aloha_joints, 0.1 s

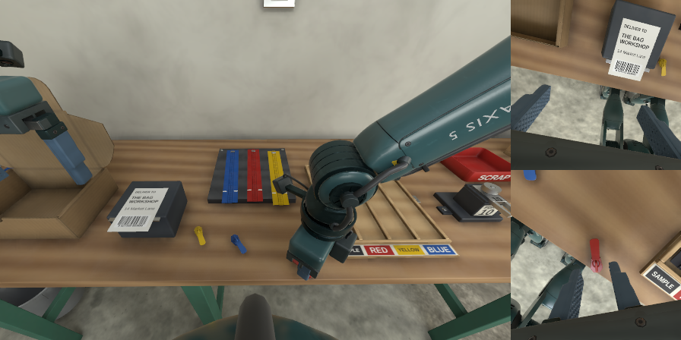R joints 143 18 -134 135 -60 45 34, 283 -98 842, 1 -1 -100, 78 -63 1, 34. L joints 129 70 -93 119 -61 112 55, 321 301 1019, -1 1 -100, 0 -100 -1, 110. Torso joints 254. Base. Head 0 39. Camera 115 0 1193, 78 0 -63, 0 -100 0
[2.252, 1.217, -1.630, 2.076, -1.061, 1.960, 0.955, 1.00, 2.488, 0.307, -2.345, 2.363, -1.052, 0.782, 0.585, 0.31, 0.254, 0.000, 0.000, 0.000, -0.001, 0.681]

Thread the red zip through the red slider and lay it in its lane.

[2.252, 1.217, -1.630, 2.076, -1.061, 1.960, 0.954, 1.00, 2.482, 0.299, -2.353, 2.364, -1.063, 0.770, 0.594, 0.31, 0.254, 0.000, 0.000, 0.000, 0.001, 0.679]
